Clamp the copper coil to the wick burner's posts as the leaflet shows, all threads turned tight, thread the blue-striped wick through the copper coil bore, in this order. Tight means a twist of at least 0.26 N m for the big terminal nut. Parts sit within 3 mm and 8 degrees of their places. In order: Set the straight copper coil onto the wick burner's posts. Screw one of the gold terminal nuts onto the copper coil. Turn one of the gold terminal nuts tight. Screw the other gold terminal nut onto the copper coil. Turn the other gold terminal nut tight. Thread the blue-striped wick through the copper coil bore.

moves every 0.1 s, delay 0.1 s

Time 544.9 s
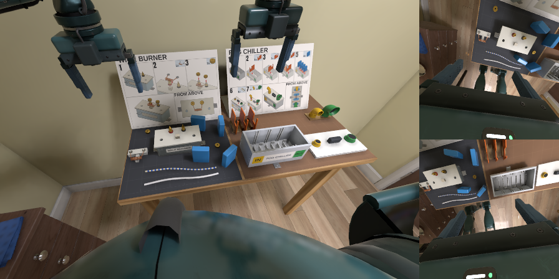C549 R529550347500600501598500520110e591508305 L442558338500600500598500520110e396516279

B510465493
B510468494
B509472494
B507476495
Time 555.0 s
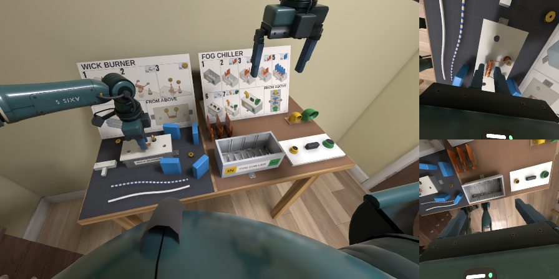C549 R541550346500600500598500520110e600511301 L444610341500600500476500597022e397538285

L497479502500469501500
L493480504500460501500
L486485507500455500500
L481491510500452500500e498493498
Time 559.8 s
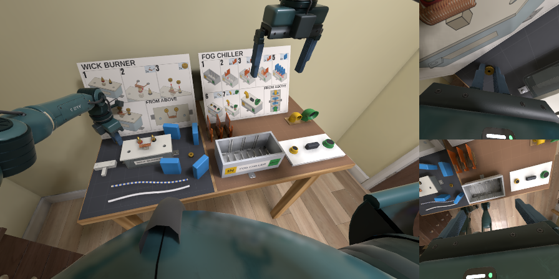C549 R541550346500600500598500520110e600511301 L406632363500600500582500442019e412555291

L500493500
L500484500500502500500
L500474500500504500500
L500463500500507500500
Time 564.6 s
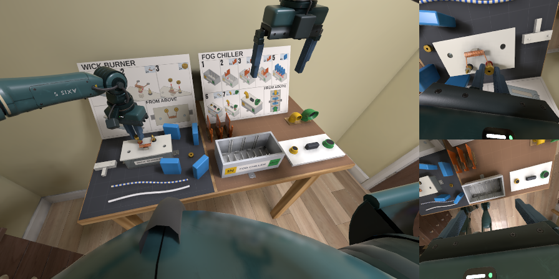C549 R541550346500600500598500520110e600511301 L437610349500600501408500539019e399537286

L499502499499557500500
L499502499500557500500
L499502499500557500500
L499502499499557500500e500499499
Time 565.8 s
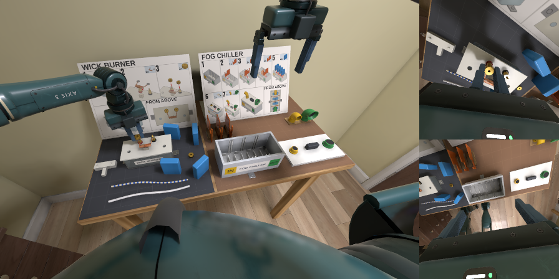C549 R541550346500600500598500520110e599511301 L436610349500600500596500530019e398540285

L499502500500553500500
L500502500500545500500
L500502500500528500500
hold
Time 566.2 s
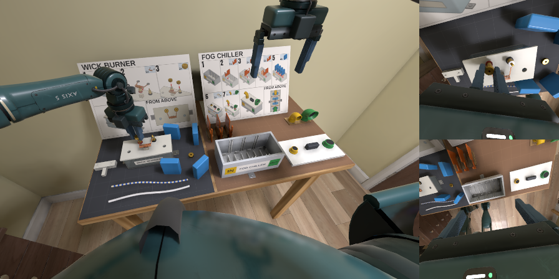C549 R541550346500600500598500520110e600511301 L436610349500600500595500469019e398541285

hold
hold
L500502500500482500510e501496501
L500502500500464500500
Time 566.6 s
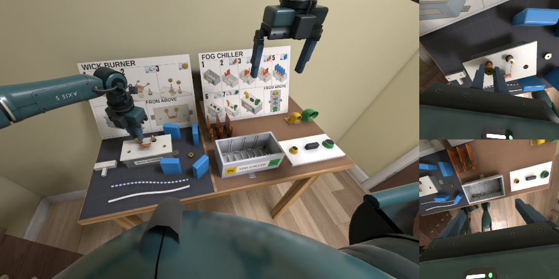C549 R541550346500600500598500520110e600511301 L436610349500600500595500469019e398541285

L500501500500452500500
L500500500500447500500
L500499500500444500500
L500500500500444500500
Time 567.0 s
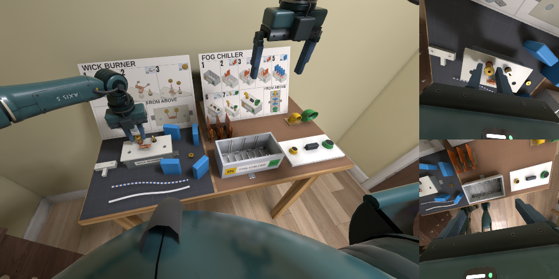C549 R541551346500600500598500520110e600511301 L437611348500600500593500538029e398541285

L500500500500444500500
Re500500499 L500500500500445500500e501496501
L500500500500445500500
L500499500500444500500
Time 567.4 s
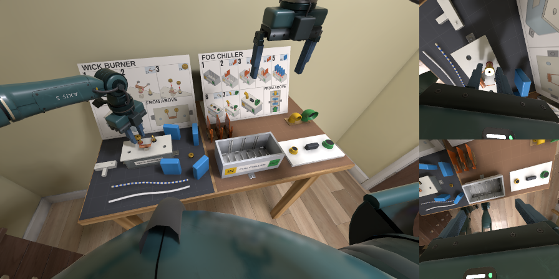C549 R541551346500600500598500520110e600511301 L436611348500600500528500596029e398539286

L500499500500444500500
L499500500500444500500
L500500500500444500500
Re499500500 L500500500500444500500e502495501
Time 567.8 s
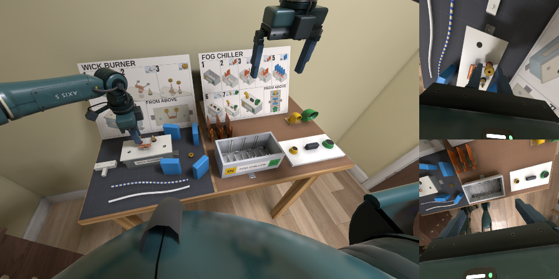C549 R541551346500600500598500520110e600511301 L436611348500600500459500591029e398539286

L500500500500445500500
L500500500500445500500
L500500500500444500500
L500500500500444501500
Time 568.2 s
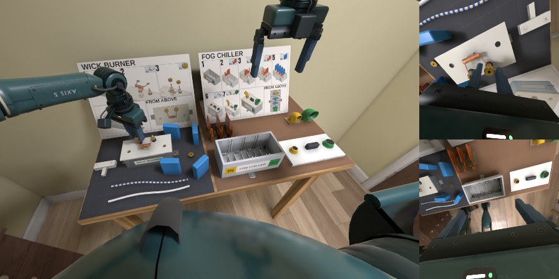C549 R541550346500600500598500520110e599510301 L436610348500600500406500535029e399537286

L500500500500444501500
L500500500500444500500
L500500500500445500500
L500500500500445500500e502494501
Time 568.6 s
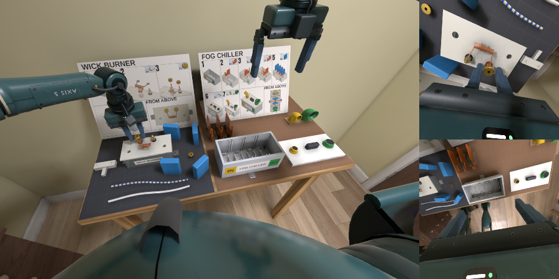C549 R541550346500600500598500520110e599510301 L436610348500600500410500456029e399536286

L500500500500444500500
L500500500500444500500
L500500500500444500500
L500500500500445500500
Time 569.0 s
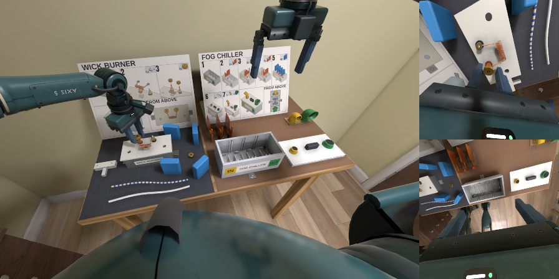C549 R541551346500600500598500520110e600511301 L436611348500600500478500402029e400535286

L500500500500449500500
L500500500500459500480
L500500500500491500500
L500500500500524500500
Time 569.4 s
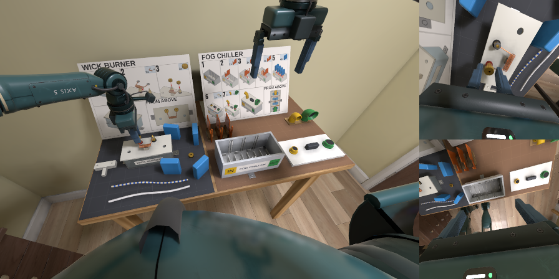C549 R541551346500600500598500520110e600511301 L436611348500600500528500404020e400534286

L500500500499545500500
L500500500500553500500e500501500
L500500499500556500500
L500500499500556500500
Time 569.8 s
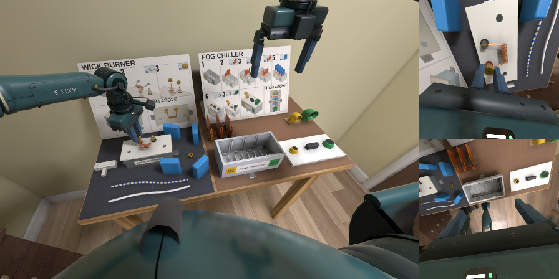C549 R541550346500600500598500520110e600510301 L436610349500600500468500405019e400535286

L500500499500556500500
L500500499500556500500
L500500499500556500500
L500500499500555500500
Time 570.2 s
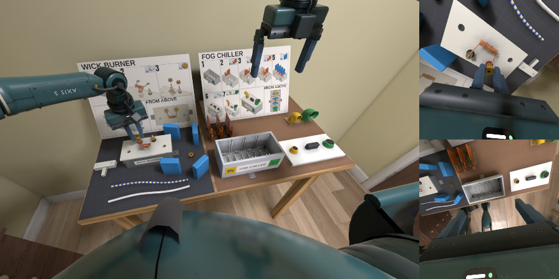C549 R541550346500600500598500520110e599510300 L436610349500600500406500466019e399536286

L500500499500555500500
L500500499499556500500
L500500499499556500500e500499499
L499500499500556500500
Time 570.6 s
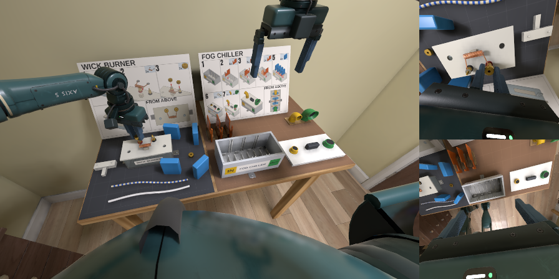C549 R541550346500600500598500520110e599510301 L437610349500600500406500535019e399538286

L499500499500556500500
L499500499500556500500
L499500499499556500500
L499500499499555500500
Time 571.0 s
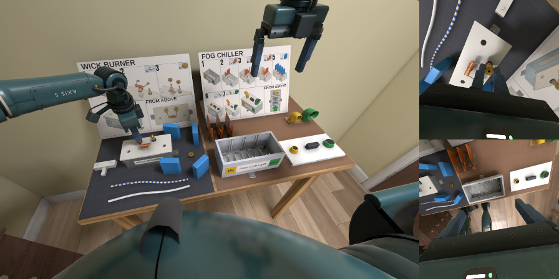C549 R541550346500600500598500520110e599510300 L437610349500600500460500592019e399538286

L499500499500555500500
L499500499500556500500
L499500499499556500500
L499500499499556500500e500499499
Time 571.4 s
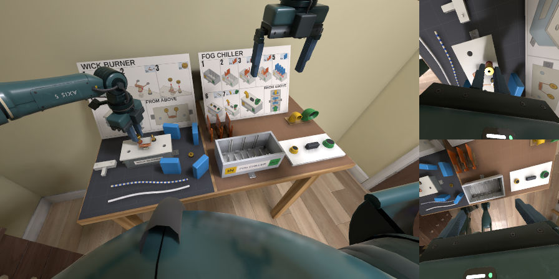C549 R541550346500600500598500520110e599510300 L437610348500600500547500588019e398540285

L499500499500556500500
L499500500500556500500
L499500500499555500500
L499500500499554500500
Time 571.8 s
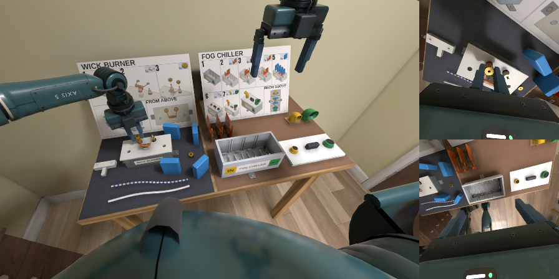C549 R541550346500600500598500520110e599510301 L437610348500600500596500528019e398540285

L499500500500551500500
L500500500500545500500
L500500500500528500500
hold
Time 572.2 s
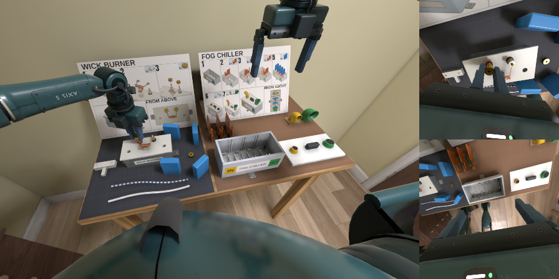C549 R541550346500600500598500520110e599510301 L436610348500600500596500471019e398541285

hold
hold
L500500500500482500510
L500500500500464500500e500496500
